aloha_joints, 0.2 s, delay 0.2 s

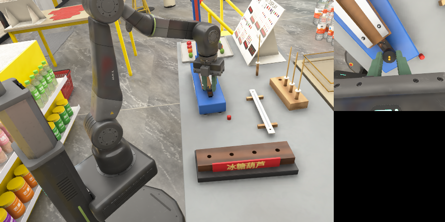R joints 14 24 88 0 68 -30, 477 -174 97, 0 0 -100, 27 -96 0, 26. Torso joints 328. Base. Camera -206 -726 664, 50 63 -60, 70 -70 -15
[0.251, 0.423, 1.527, 0.003, 1.193, -0.530, 0.24, 0.328, 0.000, 0.000, 0.000]

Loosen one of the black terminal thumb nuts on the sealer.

[0.252, 0.422, 1.528, 0.003, 1.189, -1.369, 0.00, 0.328, 0.000, 0.000, 0.000]
